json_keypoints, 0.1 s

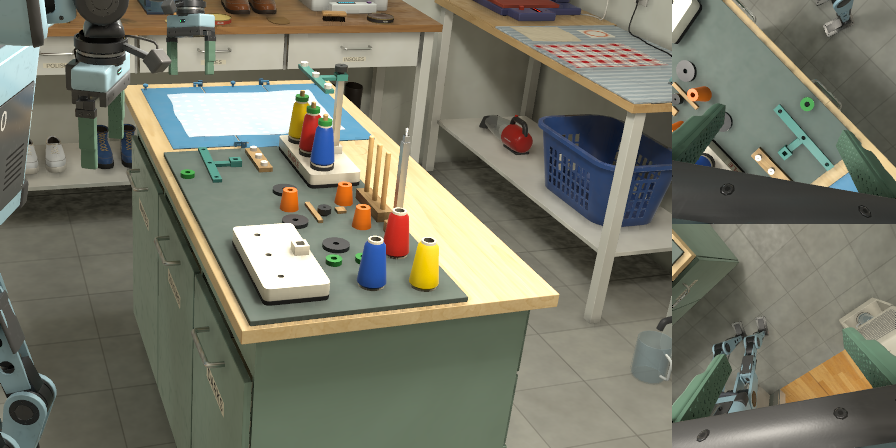R 400 -407 432, 0 0 -100, 0 -100 0, 110. L 321 482 278, 9 -30 -95, -81 53 -24, 110. Base. Camera 802 -1658 936, -5 90 -42, 99 9 8
{"right": {"points": [399.9, -407.1, 552.2, 399.7, -342.3, 432.1, 399.8, -472.3, 432.2]}, "left": {"points": [310.4, 517.6, 391.9, 268.5, 516.6, 262.0, 373.7, 447.1, 293.6]}, "base": [0.0, 0.0, 0.000]}

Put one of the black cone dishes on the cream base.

{"right": {"points": [400.3, -407.2, 552.3, 400.1, -342.4, 432.2, 400.3, -472.4, 432.4]}, "left": {"points": [326.0, 507.2, 375.1, 279.7, 501.9, 246.8, 387.2, 435.1, 276.7]}}
